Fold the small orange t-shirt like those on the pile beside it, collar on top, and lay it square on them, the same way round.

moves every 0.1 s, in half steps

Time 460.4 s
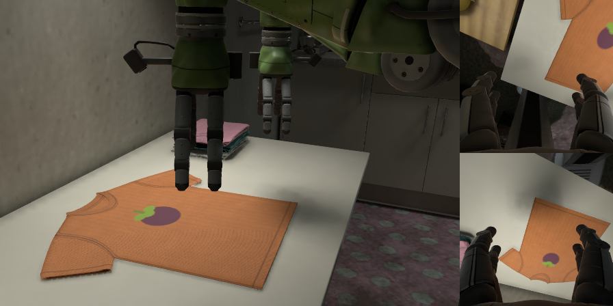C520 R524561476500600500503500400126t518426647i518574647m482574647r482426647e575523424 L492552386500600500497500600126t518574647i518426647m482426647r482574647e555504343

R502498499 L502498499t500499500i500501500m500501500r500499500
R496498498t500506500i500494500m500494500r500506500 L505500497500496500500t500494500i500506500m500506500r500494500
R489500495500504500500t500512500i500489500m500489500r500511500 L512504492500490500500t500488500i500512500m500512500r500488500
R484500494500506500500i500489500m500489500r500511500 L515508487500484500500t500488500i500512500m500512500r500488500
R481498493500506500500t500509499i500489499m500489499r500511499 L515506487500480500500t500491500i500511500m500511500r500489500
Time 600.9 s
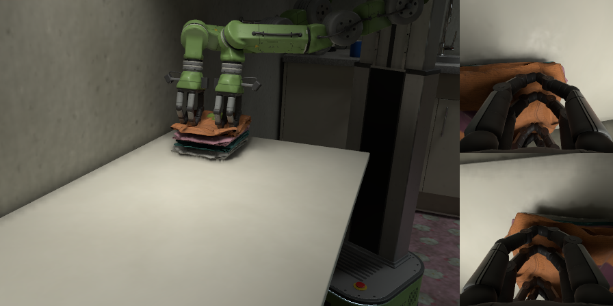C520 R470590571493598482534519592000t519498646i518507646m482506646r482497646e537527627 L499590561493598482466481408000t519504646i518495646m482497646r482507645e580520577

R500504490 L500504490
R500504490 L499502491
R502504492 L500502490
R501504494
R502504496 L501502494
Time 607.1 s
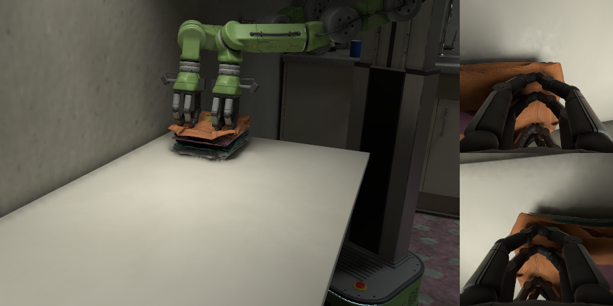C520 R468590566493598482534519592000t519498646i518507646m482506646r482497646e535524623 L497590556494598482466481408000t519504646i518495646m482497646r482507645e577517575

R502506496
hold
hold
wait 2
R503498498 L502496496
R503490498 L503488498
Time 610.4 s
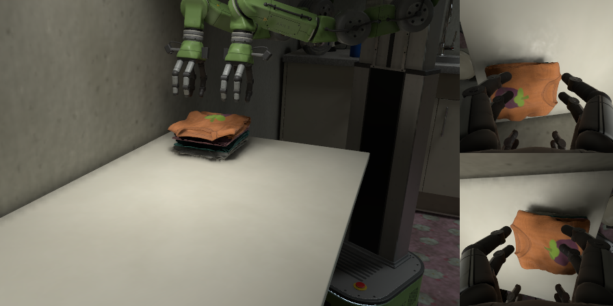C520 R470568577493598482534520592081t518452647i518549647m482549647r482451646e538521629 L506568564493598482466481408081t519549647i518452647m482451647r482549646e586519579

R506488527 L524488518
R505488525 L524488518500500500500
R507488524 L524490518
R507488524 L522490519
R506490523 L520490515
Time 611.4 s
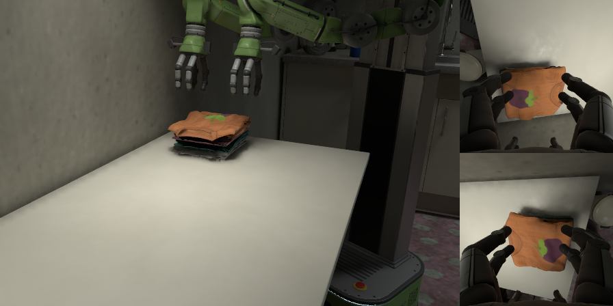C520 R471566585493598482534519592080t518452647i518548647m482549647r482451646e541522634 L512566569493598482466481408081t519549647i518452647m482452647r482548646e592521581

R505500504t500502500i500497500m500497500r500503500 L502500503t500498500i500503500m500503500r500497500
R507504507t500504500i500495500m500495500r500505500 L503504508t500496500i500505500m500505500r500495500
R507506507m500495500r500505500 L501506509t500496500m500505500r500495500
R509506506t500503500i500495500m500495500r500505500 L501506509t500497500i500505500m500505500r500495500
R509506506t500503500i500495500m500495500r500505500 L501506509t500497500i500505500m500505500r500495500
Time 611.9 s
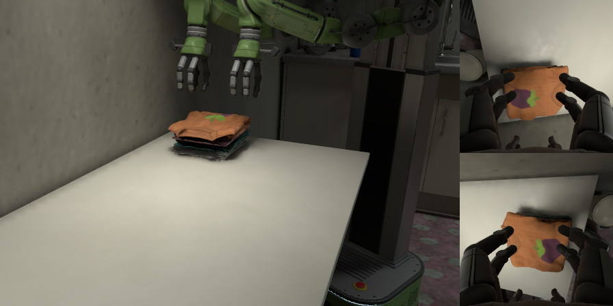C520 R472567586493598482534519592071t518456647i518543647m482543647r482457646e542523635 L512567571493598482466481408071t519544647i518457647m482457647r482543646e592521582

R509508506i500495500m500495500r500505500 L502508511t500497500i500505500m500505500r500495500
R507506507t500504500i500495500m500495500r500505500 L501508512t500495500i500505500m500505500r500495500
R508508509t500505500i500495500m500495500r500505500 L501508512t500495500i500505500m500505500r500495500
R510508510t500505500i500495500m500495500r500505500 L501508512t500495500i500505500m500505500r500495500
R511508509t500505500i500495500m500495500r500505500 L501508512t500495500i500505500m500505500r500495500
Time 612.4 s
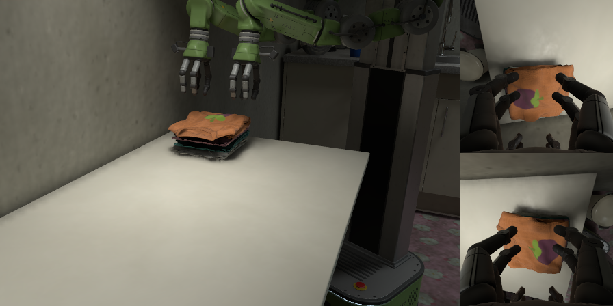C520 R473570588493598482534519592058t518462647i518536647m482536647r482464646e544525636 L511569574493598482466481408058t519538647i518464647m482464647r482536646e591522583

R510508508t500505500i500495500m500495500r500505500 L501508512t500495500i500505500m500505500r500495500
R508508509t500505500i500495500m500495500r500505500 L501510512t500495500i500505500m500505500r500495500
R508508509t500505500i500495500m500495500r500505500 L501510512t500495500i500505500m500505500r500495500
R510510510t500505500i500495500m500495500r500505500 L501508512t500495500i500505500m500505500r500495500
R511510509t500505500i500495500m500495500r500505500 L499508513t500495500i500505500m500505500r500495500
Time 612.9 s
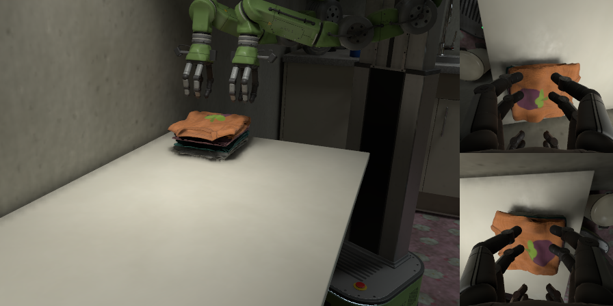C520 R475572591493598482534519592043t518470647i518529647m482529647r482471647e546527638 L510572577493598482466481408043t519530647i518471647m482471647r482529647e591523584

R510508508t500505500i500495500m500495500r500505500 L499510513t500495500i500505500m500505500r500495500
R510508508t500505500i500495500m500495500r500505500 L502510513t500495500i500505500m500505500r500495500
R510510510t500505500i500495500m500495500r500505500 L502510513t500495500i500505500m500505500r500495500
R510510510t500505500i500495500m500495500r500505500 L501510512t500495500i500505500m500505500r500495500
R510508508t500505500i500495500m500495500r500505500 L501510512t500495500i500505500m500505500r500495500
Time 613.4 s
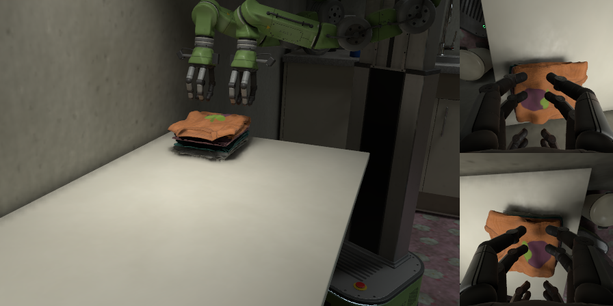C520 R477575593493598482534519592029t518477647i518522647m482522647r482478647e548528640 L510575580494598482466481408029t519522647i518478647m482478647r482522646e590524586

R510508508t500505500i500495500m500495500r500505500 L501508512t500495500i500505500m500505500r500495500
R510508508t500505500i500495500m500495500r500505500 L501508512t500495500i500505500m500505500r500495500
R508508509502500499500t500505500i500495500m500495500r500505500 L501508512t500495500i500505500m500505500r500495500
R508508509t500505500i500495500m500495500r500505500 L501508512t500495500i500505500m500505500r500495500
R507508507t500505500i500495500m500495500r500505500 L500508510t500495500i500505500m500505500r500495500
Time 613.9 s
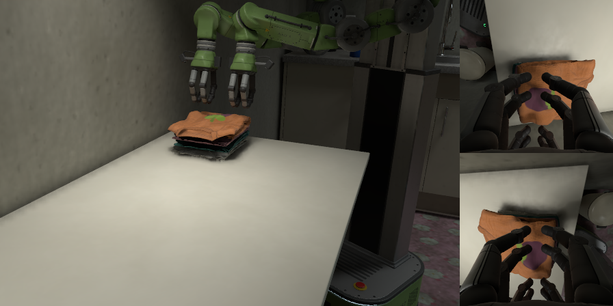C520 R479578595493598483534519592014t518485647i518515647m482515647r482485647e550530641 L509578583493598482466481408014t519515647i518485647m482485647r482515647e590524587

R509508506t500505500i500495500m500495500r500505500 L500508510t500495500i500505500m500505500r500495500
R507506507t500505500i500495500m500495500r500505500 L501506509t500495500i500505500m500505500r500495500
R508506509t500505500i500495500m500495500r500505500 L501504509t500495500i500506500m500505500r500495500
R507506507t500505500i500494500m500495500r500505500 L501506509t500495500i500506500m500505500r500495500
R508504504t500505500i500494500m500495500r500505500 L501506509t500495500i500506500m500505500r500495500
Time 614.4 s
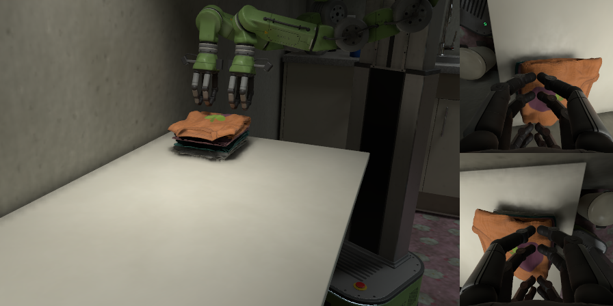C520 R480580597493598483534519592000t518493647i518508647m482508647r482492647e552531642 L508580586493598482466481408000t519507647i518492647m482492647r482508647e589525588

R507502503t500502500i500497500m500497500r500503500 Lt500499499i500502499m500502499r500499499
Rt500508496i500488494m500488495r500512495 Lt500492496i500513494m500513494r500488494
Rt500512494i500482491m500483492r500517492 Lt500488494i500518490m500517491r500483491
Rt500514493i500480490m500481490r500519490 Lt500495499i500507497m500506498r500494498
Rt500506497i500491496m500491496r500508496 L503500501t500496499i500506498m500504499r500495499
R502504499t500503499i500495498m500496498r500504498 L503504501t500497499i500505498r500496499
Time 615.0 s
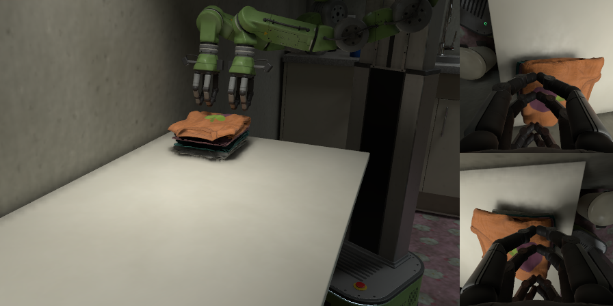C520 R480580597493598483534519592000t518495646i518506647m482506646r482494646e553531642 L508580586493598482466481408000t519506647i518494647m482494646r482506646e589525588

R502510499i500496498 L503510501
R503516501t500503499m500496498r500504498 L504516499
R503520501498500501500t500503498 L504520499
R502520499m500496498 L504520499t500497498i500505498
R502520499 L503518501
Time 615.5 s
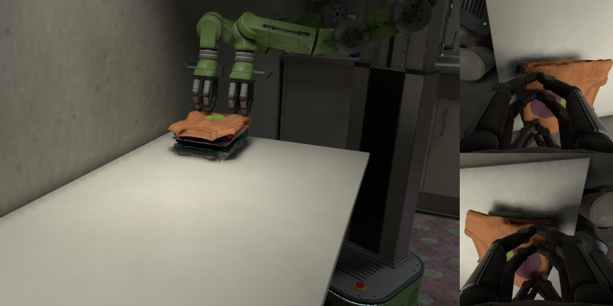C520 R480585597493598482534519592000t518494646i518506647m482506646r482494646e553533643 L509585586493598482466481408000t519506646i518494647m482494647r482506646e590526588

R502516499r500504498 L503516501
R503512501i500496498 L503514501t500492496i500512494m500511494r500489494
R503506501t500513493i500481489m500481489r500519489 Lt500481489i500527483m500527483r500473484
R503502501t500524485i500467477m500467477r500533477 L503502501t499472481i500539469m500539470r500461470
Rt500529480i500460469m500461469r500539469 Lt499472481i500540469m500539470
Rt500528481i500461470m500462471r500538471 Lt500472482r500462471
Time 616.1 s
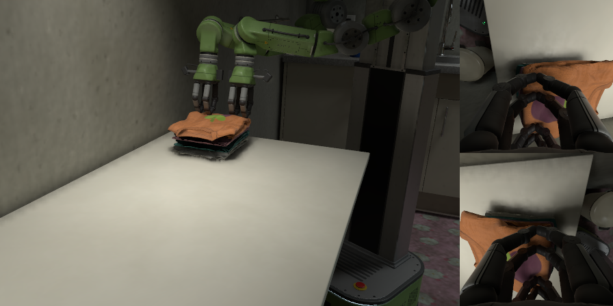C520 R480588597493598482534519592000t518496645i518505645m482505645r482495645e553534643 L509588586493598482466481408000t519504645i518495646m482496645r482505645e590527589

Rm500462471
R503500501 L503500498
R503504501t500528482i500460470m500461471r500538472 L504504499
R503506501 L503506501
R502506499 L503504501
R502506499i500460470 L502502499
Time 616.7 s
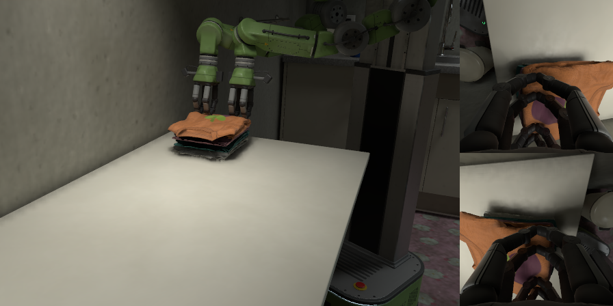C520 R480589597493598482534519592000t518496645i518505646m482504645r482495645e553534643 L509589586493598482466481408000t519504645i518495646m482496645r482505645e590527589

R504506499499500498500 L502504499
R504506499 L502504499
R503506501 L504504499
R503506501
R503506501
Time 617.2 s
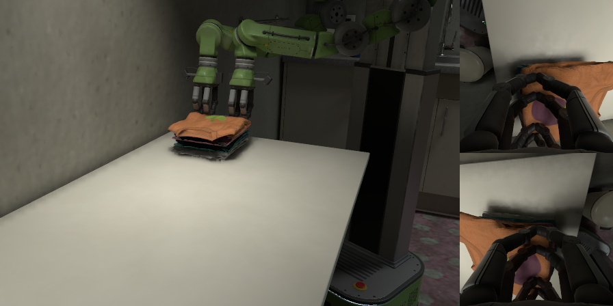C520 R480590597494598481534520592000t518496645i518505645m482504645r482495645e553535643 L509590586493598482466481408000t519504645i518495646m482496645r482505645e590528588

Rr500539471
L502502499
hold
L503504501
hold
hold
L502502499
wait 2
R504504502 L504502502
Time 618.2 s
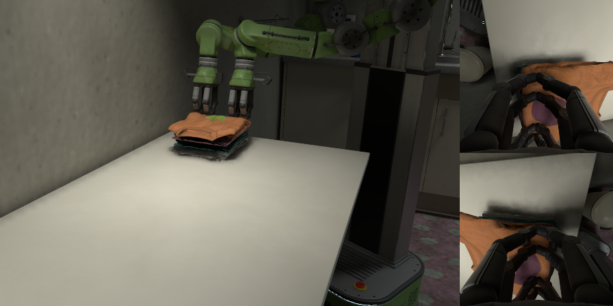C520 R480590597494598481534520592000t518496645i518505645m482504645r482495645e553535643 L509590586493598482466481408000t519504645i518495646m482496645r482505645e589528588

L504504502
R505504504 L505504504
R504504507 L506504505
R506504508 L506504508
R506504508
